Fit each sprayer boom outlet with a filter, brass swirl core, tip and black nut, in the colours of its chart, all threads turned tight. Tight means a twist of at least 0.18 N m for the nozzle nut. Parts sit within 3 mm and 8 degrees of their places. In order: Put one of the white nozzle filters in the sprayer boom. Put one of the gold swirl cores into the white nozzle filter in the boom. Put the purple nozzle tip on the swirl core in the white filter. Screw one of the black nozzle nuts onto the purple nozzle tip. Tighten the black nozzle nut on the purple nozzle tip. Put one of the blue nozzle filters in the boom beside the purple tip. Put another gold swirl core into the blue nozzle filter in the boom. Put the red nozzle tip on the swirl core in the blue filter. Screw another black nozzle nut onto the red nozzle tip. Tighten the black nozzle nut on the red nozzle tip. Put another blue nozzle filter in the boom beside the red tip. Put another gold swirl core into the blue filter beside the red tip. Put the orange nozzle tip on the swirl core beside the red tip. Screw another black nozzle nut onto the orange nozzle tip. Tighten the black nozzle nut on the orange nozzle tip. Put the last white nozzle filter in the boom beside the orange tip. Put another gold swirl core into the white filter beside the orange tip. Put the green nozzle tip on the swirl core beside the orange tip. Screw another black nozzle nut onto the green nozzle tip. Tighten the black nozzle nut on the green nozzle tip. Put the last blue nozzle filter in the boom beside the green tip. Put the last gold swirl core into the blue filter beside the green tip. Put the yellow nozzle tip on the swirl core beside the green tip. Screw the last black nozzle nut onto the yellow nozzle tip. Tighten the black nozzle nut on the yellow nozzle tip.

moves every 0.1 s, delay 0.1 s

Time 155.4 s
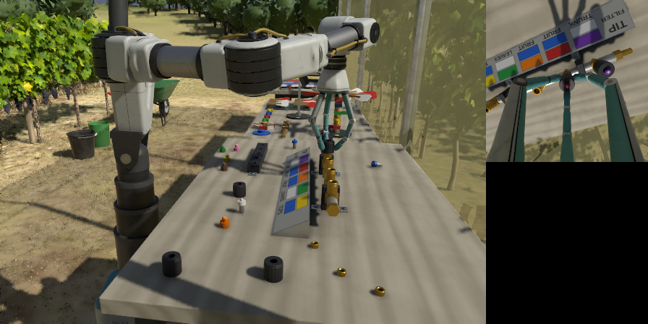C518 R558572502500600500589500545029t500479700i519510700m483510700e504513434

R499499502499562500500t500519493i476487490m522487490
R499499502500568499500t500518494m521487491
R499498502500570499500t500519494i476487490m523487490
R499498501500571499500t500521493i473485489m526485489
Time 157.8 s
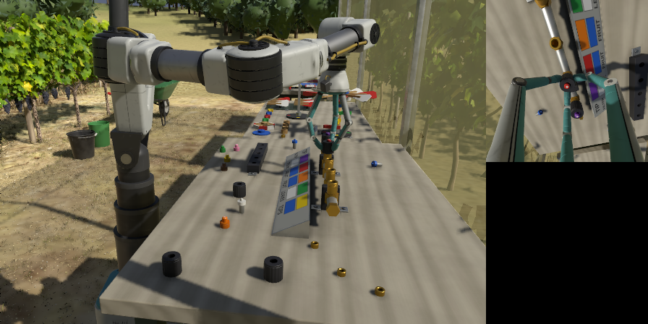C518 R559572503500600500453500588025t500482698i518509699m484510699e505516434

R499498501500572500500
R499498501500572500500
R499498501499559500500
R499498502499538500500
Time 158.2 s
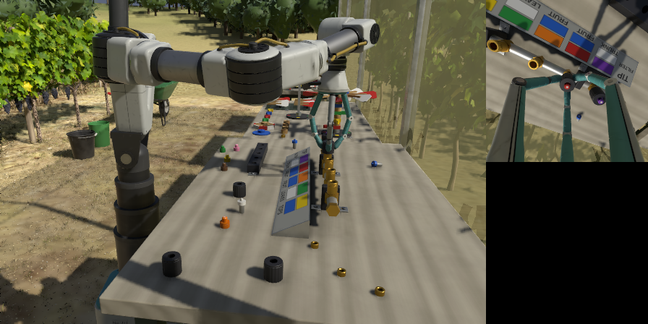C518 R558572502500600500531500595025t500481698i518509699m484510699e504517434

R499498502t500523493i468483486m530482486
hold
hold
hold
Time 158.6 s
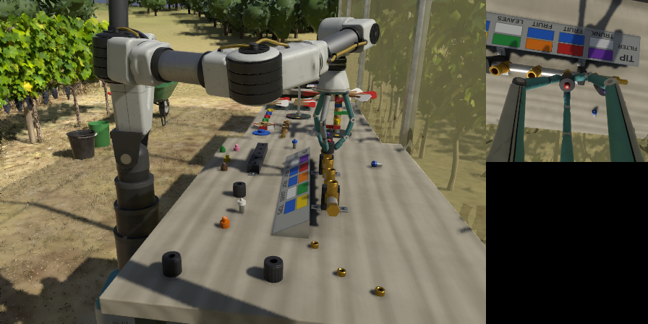C518 R558572502500600499553501585025t500481699i517509699m484509699e505517435

Rt500518494i475486490m523487490
R499498501500498500500t500506498i491495497m508495497
R499498501501495500500t500499500i501500500m499500500
R499498501500488500500t500499500i501501500m499501500
R499498501500471500500t500499500i502501500m499501500
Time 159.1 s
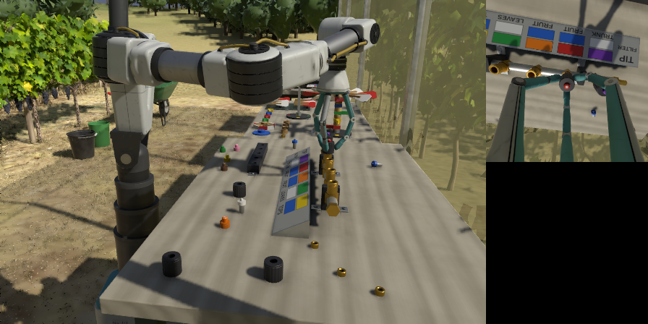C518 R559572503500600500550500587028t500479699i518510699m482509699e505517435

R499498501500453500500t500498500i502501500m499501500
R498499501500440500500t500495500i504502500m495504500
R498499501500434500500t500494500
R499499501500432500500t500497500
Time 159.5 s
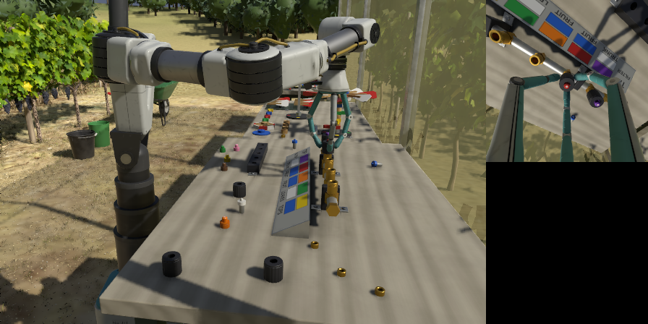C518 R558572503500600500511500599034t500476699i521512700m481511700e505517434

R499499501500432500500i501501500
R499499501500432500500
R499499501500431500500
R499498501500431500500e498496497
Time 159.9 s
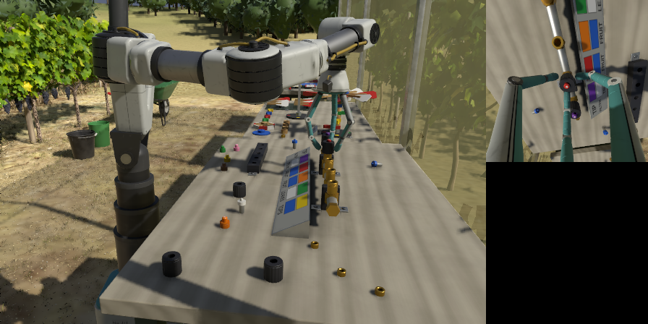C518 R558572503500600500432500573041t500473699i523513700m477514700e505516434

R499498501500431500500
R499499501500432500500
R499499501500432500500
R499499501501431500500
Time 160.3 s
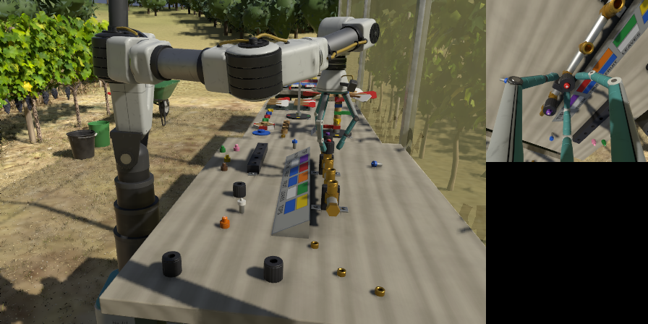C518 R558572503500600499400500504041t500473699i523513700m477514700e505515434

R499498501501431500500
R499499501500431500500
R499499501500432499500
R499499501500432500500
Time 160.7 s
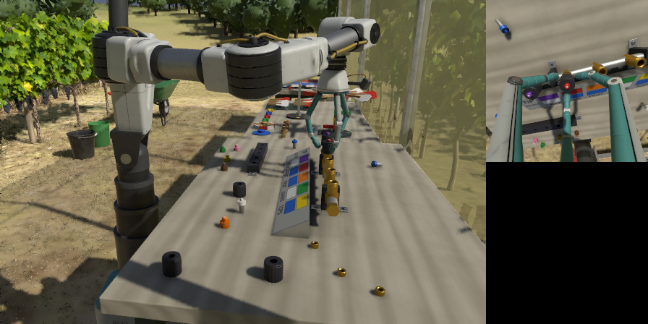C518 R558572503500600500425500433041t500473699i523513700m477514700e504515434

R498498501500432500500
R498498501500431500500
R499499501500431500500
R499499501500431500500
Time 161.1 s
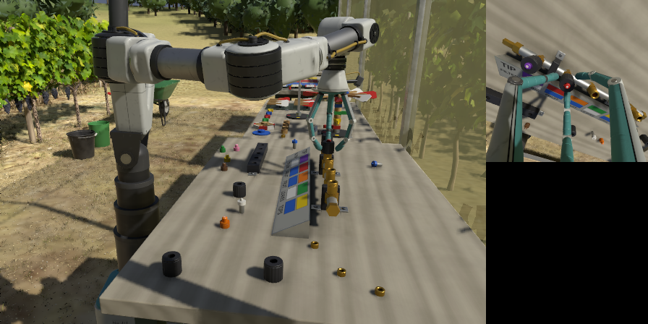C518 R558572503500600500493500400041t500473699i523513700m477514700e504514434

R499499501500431500500
R499499501500431500500
R499499501500432500500
R499499501500432500500
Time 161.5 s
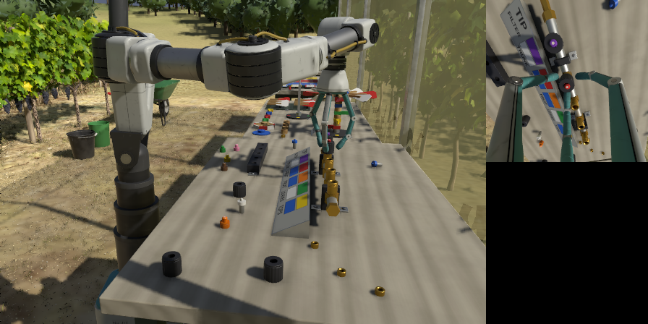C518 R558572503500600500565500424041t500473699i523513700m477514700e504514434

R499498501500432500500
R499498501500431500500e499496498
R499498501500431500500
R499499501500431500500
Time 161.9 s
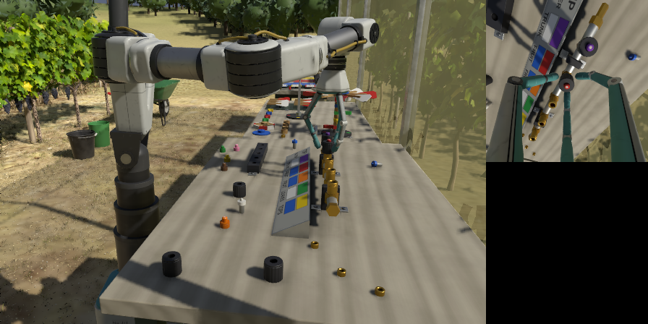C518 R558572503500600500599500490041t500473699i523513700m477514700e504514434

R499499501500435500500
R499499501500453500500
hold
hold
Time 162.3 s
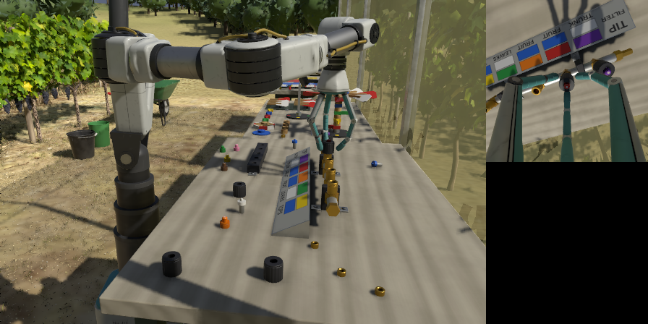C518 R558572503500600500585500553041t500473699i523513700m477514700e504513433

R499499501500497500500
hold
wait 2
Rt500504501i495498500m504497500
R499499501499501500500
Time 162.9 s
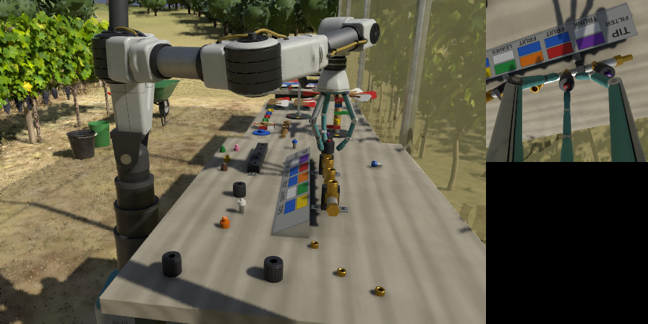C518 R558572503500600500582500557041t500473699i523513700m477514700e504513433

R499499501499502500500t500504500i496497500m504497500
R499498502500505500500t500506500i496497500m504498500
R499498501500514500500t500506500i496497500m505498500
R499498501500526500500t500501500i495497500m504498500
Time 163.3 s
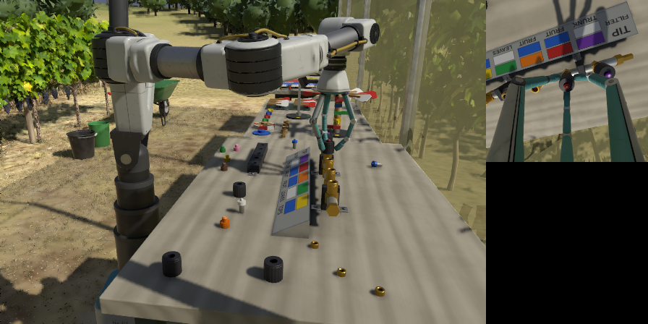C518 R558572503500600500583500555030t500478700i519511700m481511700e504513434

R499499501500542500500t500506498i493496498m506496498
R499499502500556500500t500515494i481490492m516489493
R499499501500566500500t500525490i470484486m527483487
R499499501500570499500t500527490i468483485m530482486
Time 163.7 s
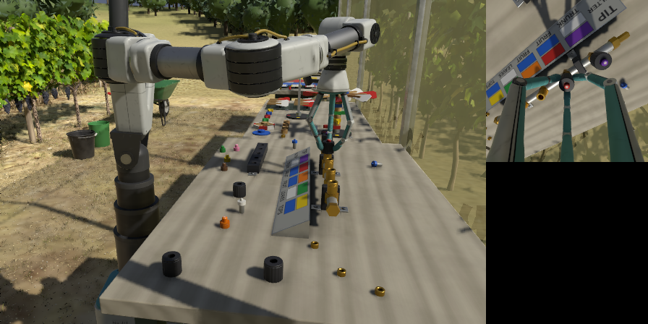C518 R558572503500600500598500519027t500479700i517509700m483510700e504513434

R499498501499571499500t500525491
R499498502499571500500
R499498502500572500500m530483486
R499498501500572500500e499499499
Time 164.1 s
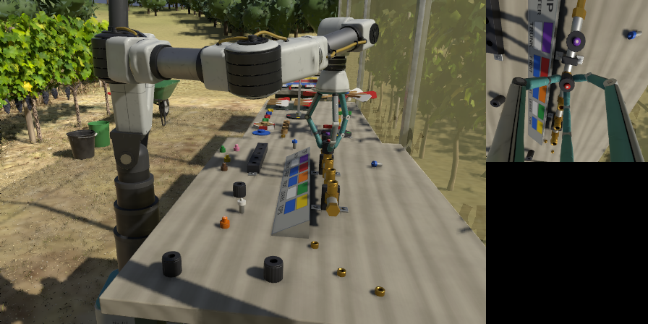C518 R558572502500600500588500452025t500481699i516510699m483509699e504514434

R499498501500572499500i470481486m531483486
R499498501500572500500
R499498501500572500500
R500498501500571500500
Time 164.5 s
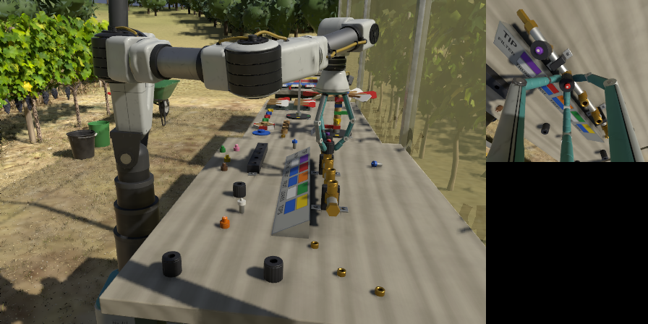C518 R558572503500600500516500401025t500481699i516510699m484509699e504514434

R500498501500571500500
R499498501499572499500
R499498501500572499500
R499498501500572500500
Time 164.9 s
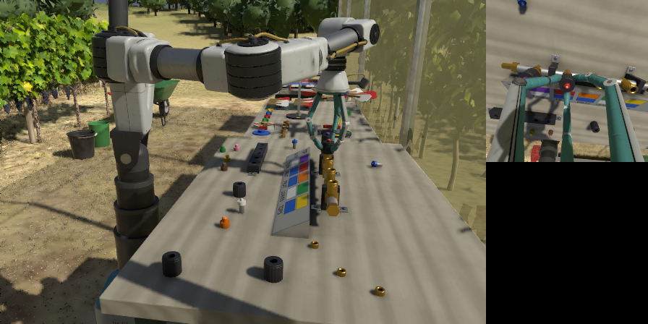C518 R558572503500600500440500420025t500481699i516510699m484509699e504515434

R500498501500572500500
R500498501500572500500
R499498501499571500500
R499498501500571500500e499500498
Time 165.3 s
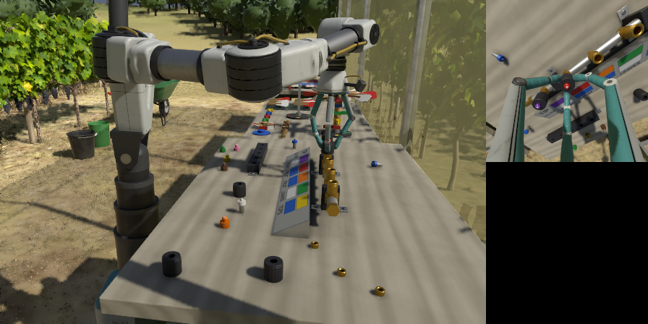C518 R558572503500600500401500488025t500481698i517510699m484510699e504515434

R499498501500571500500
R499498501500572500500
R499498501499572500500
R499498501499572500500
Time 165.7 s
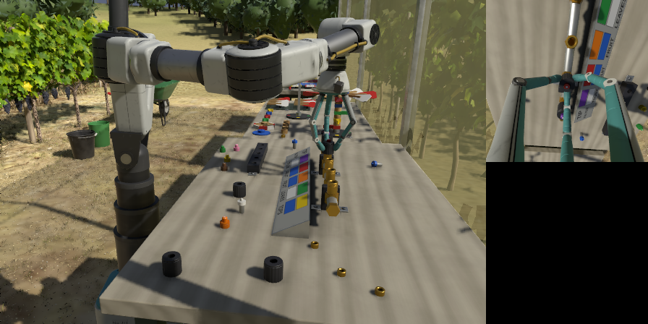C518 R558572503500600500422500563025t500481699i517510699m484510699e504516434

R499498501499572500500
R499498501500572499500
R499498501500572499500
R499498501500568499500
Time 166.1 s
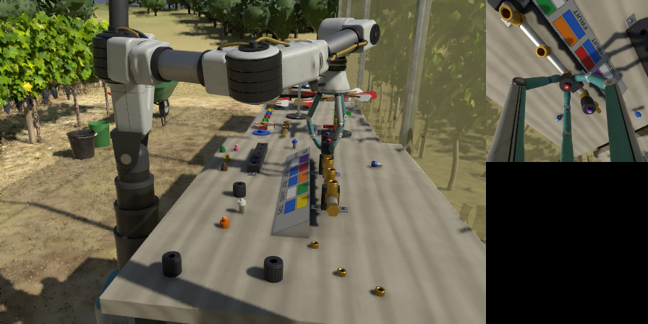C518 R558572503500600500491500600025t500481699i517509699m484510699e505516434

R499498501500549500500
R499498501500528500500
Rt500523492i468482485
hold
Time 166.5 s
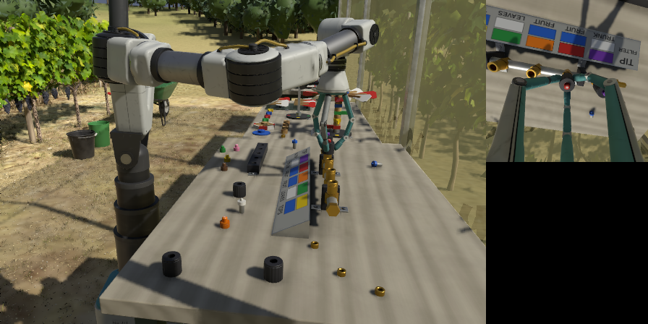C518 R558572502500600500550500587025t500481699i517509699m484510699e504517434

hold
hold
R499498502500499500500t500512497i483491494m516491494
R499498502500498500500t500499500i500500501m500500501
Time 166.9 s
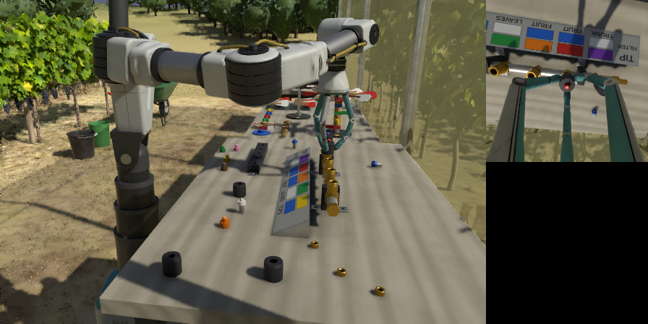C518 R558572502500600500553500585025t500481699i517509699m484509699e504517434

R499498502499494500500i501500500m499500500
R499498501499487500500t500499500i501501500m499501500
R499499501500470500500t500499499i501501499m499501499
R499499501500453500500t500498499i502501499m499502499
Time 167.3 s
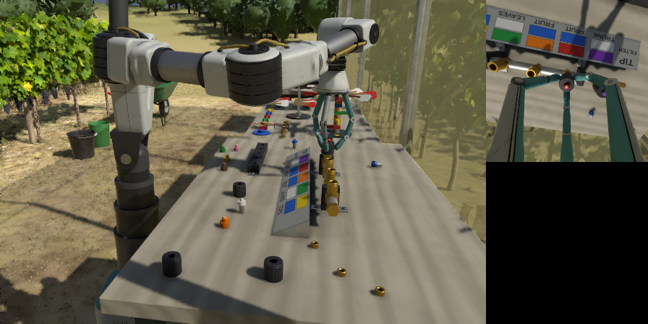C518 R558572503500600500547500588030t500478699i519510700m482510700e505517434

R499499501500440500500t500495500i505503500m495503500
R499499501500435500500t500495501
R499499501500433500500t500498501
R499499501500432500500
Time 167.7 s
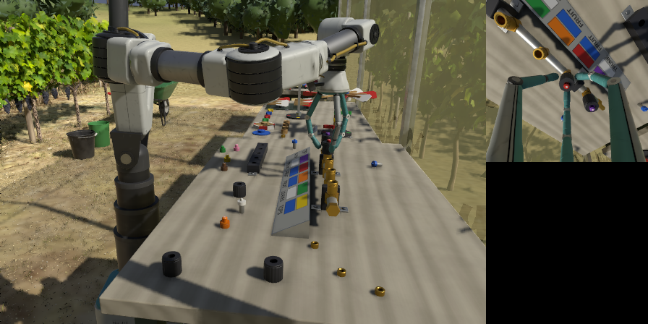C518 R559572503500600500491500600039t500473699i523513700m478513699e505517434

R499498501500431500500e499495498
R499498501500431500500
R499498501500431500500
R498499501500431500500
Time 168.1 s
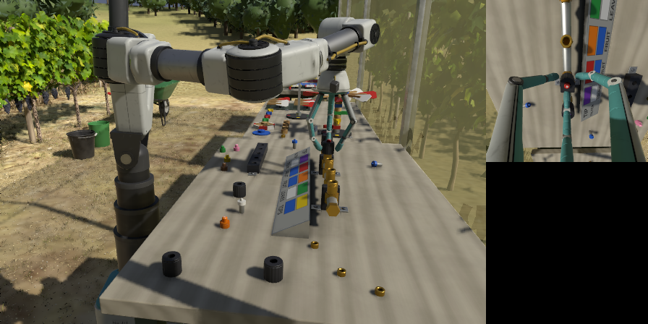C518 R559572503500600500418500558040t500474699i523514700m477513699e505516434

R499499501500432500500t500499500
R499499501500432500500
R499499501500432500500
R499499501500431500500
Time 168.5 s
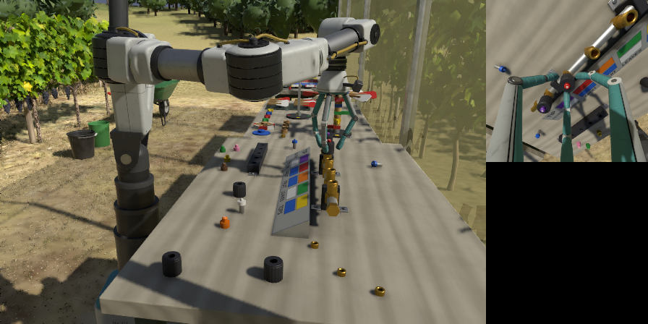C518 R558572503499600500401499485041t500473699i523514700m477513699e505515434

R499498501500431500500
R499498501500431500500
R499498501501431500500
R498499501501431500500
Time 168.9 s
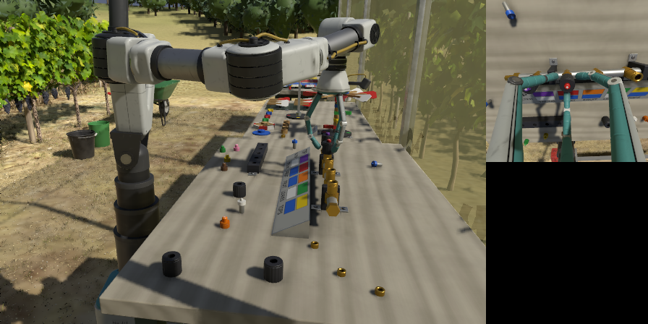C518 R559572503500600499440499420041t500473699i523514700m477513699e505515434

R498499501500432500500
R498499501500432500500
R499499501500432500500
R499499501500435500500
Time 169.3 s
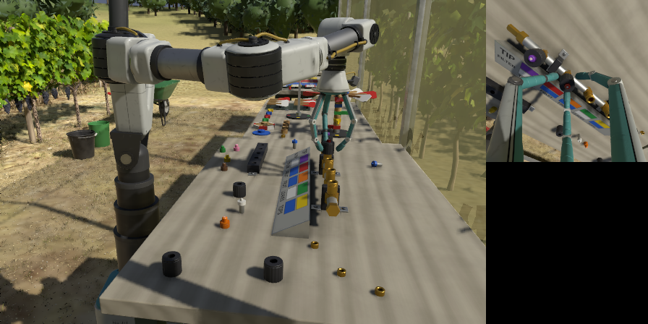C518 R558572503500600500513500401041t500473699i523514700m477513699e504514434

R499499501500452500500
hold
hold
hold
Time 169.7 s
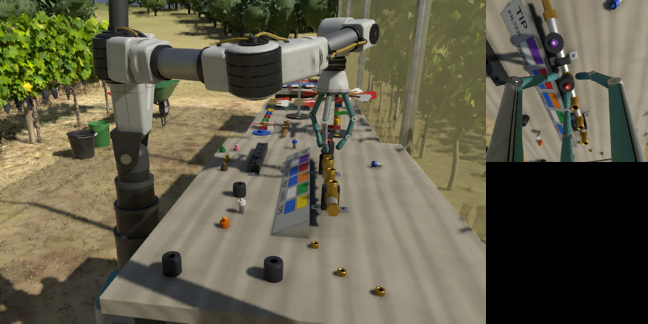C518 R558572503500600500558500419041t500473699i523514700m477513699e504514434

hold
hold
Rt500505500i495497500m504498500
R499499501500501500500
R499499501500503500500t500505500i495497500m504498500
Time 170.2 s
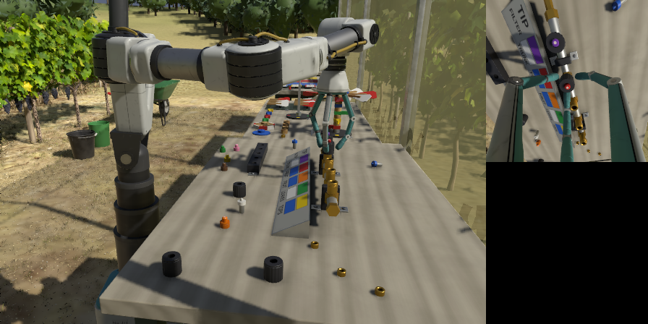C518 R558572503500600500560500420036t500475699i521512700m479512699e504514434

R499499501500506500500t500505500i495497500m504498500
R499498501500514500500t500505500i495497500m504497500e499499499
R499498501500526500500t500505500i499499500m500499500
R499499501500542500500t500508497i488494495m511493496
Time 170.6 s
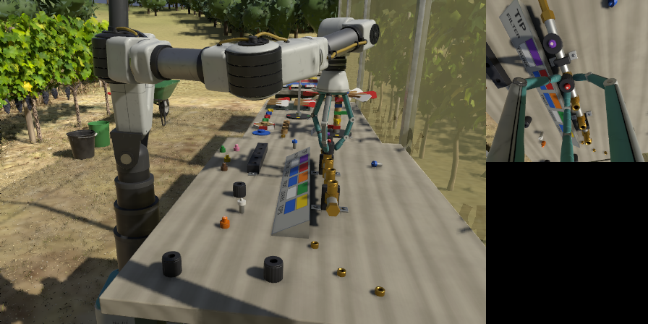C518 R558572503500600500552500415029t500480700i518510701m482511700e504514434

R499499501500557499500t500517494i476487490m522486491
R499499500500566499500t500524490i466482484m532481485
R499498500500570500500i468483485
R499498501500572500500m531481486
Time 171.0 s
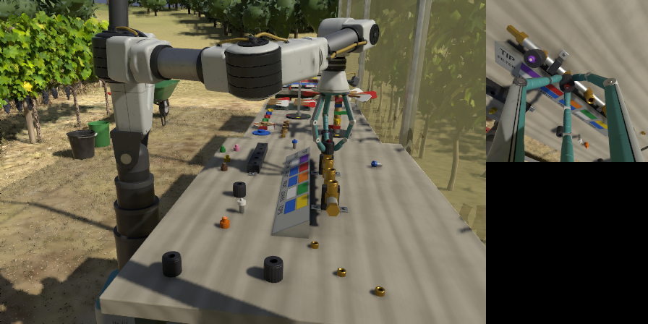C518 R559572503500600500493500400025t500482698i517508699m483511699e504514434

R499498501500572500500t500522492i468485486e500499500
R498498501500572500500m530480486
R498498501500571500500
R498498501500563500500
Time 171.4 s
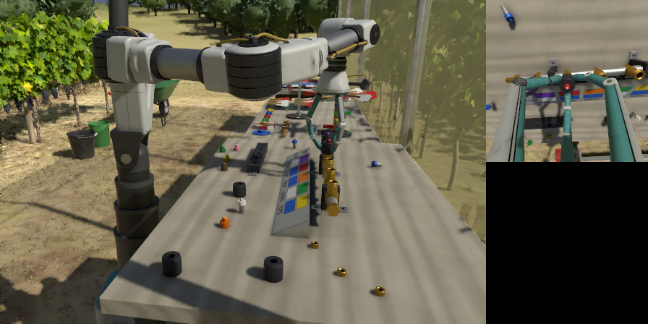C518 R559573503500600500423500436025t500482698i517508699m483511699e504515434

R498498502500554500500i467486485
R498498502499547500500
R498498502499542500500
R499498502500534500500i466488486m528478486
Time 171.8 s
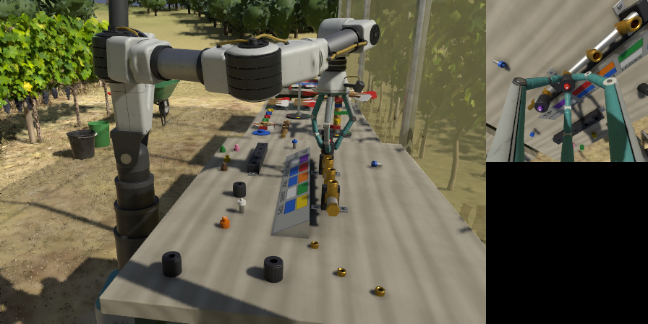C518 R559573502500600500401500486025t500482698i517508699m484512699e504515434

R499498501500497500500
Ri464490485m526477486
hold
hold
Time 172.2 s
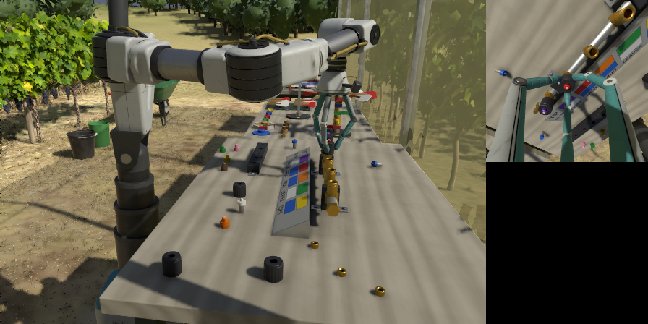C518 R559573502500600500400500500025t500482698i517508699m483511699e504515434

hold
R498498502500507499500
R498498502500515499500
R498498502500520499500
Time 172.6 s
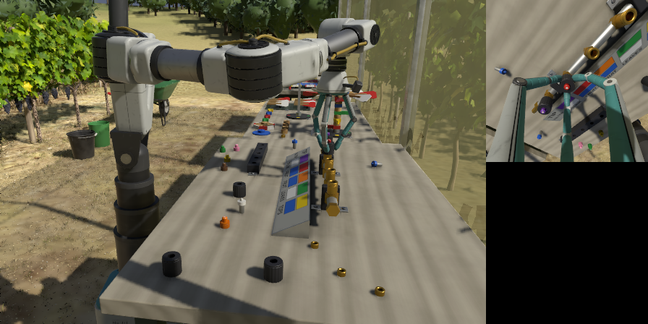C518 R559573502500600500400500499025t500482698i517509699m483511699e504515434

R499498502500522500500
R499498502500523500500
R499498502500522500500
R498498502500516500500i464489485m526476486
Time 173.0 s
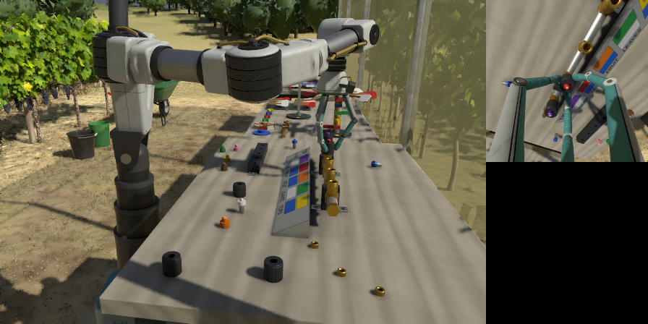C518 R558573502500600500402500519025t500482698i517509699m484512699e504516434

hold
Ri463491485m524474487
hold
hold
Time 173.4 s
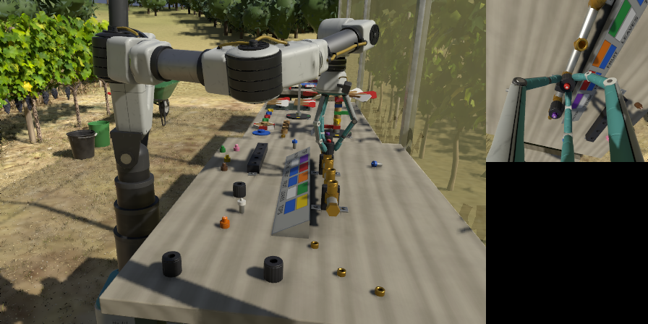C518 R558573503500600500405500532025t500482698i518508699m485512699e504516434

R499498501500502500500t500517494i473490490m520483491
Rt500506499i490498498m506493498
Rt500499500i500501500m499500500
Rt500499500i501501500m499500500
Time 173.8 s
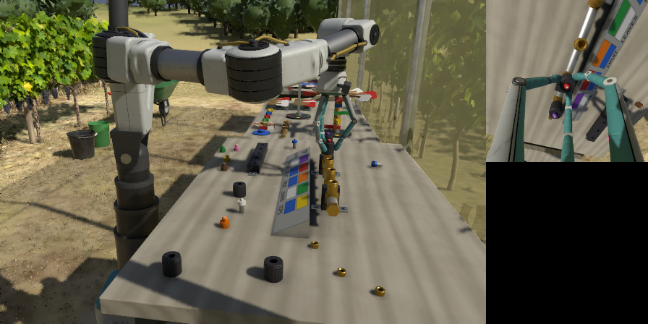C518 R558573503500600500406500533027t500481699i519508700m485513699e504516434

R499499501t500499500i501502500m498501500
Rt500498500m498501500
Rt500494500i505504500m494502500
Rt500493500i504504499m494501500
Rm495500500
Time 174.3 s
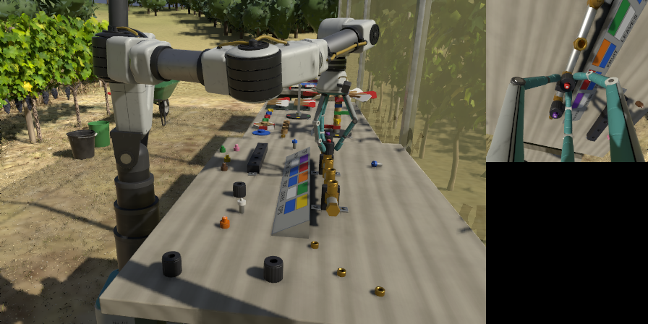C518 R558572503500600500406500534032t500478699i521510700m483514699e504516434

Ri501502500m497499501
R498493501t500502500i496499500m502497500
R498484501500499499500t500510498i486493497m512492497
R499469501500498499500t500500501i499500500m501499500
